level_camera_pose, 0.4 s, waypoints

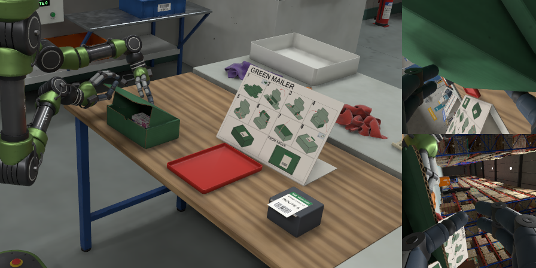R -253 744 1787, 73 -23 65, -17 -97 -16, 9, tips 0 -10 143, 12 16 146, -12 17 146. L -143 864 1914, 30 48 -83, 27 79 55, 82, tips 0 52 145, 12 -45 147, -12 -48 147. Base. Camera 1748, 3 46 89, 100 -7 0
R437686697573477565483403484009t500500500i500500500m500500500 L464716728530548417527579555082t500500500i500500500m500500500 B500500500

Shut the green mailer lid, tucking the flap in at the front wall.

R438697697571471564478404480027t500482504 L464717728530547417526579555068t500494501i500498500
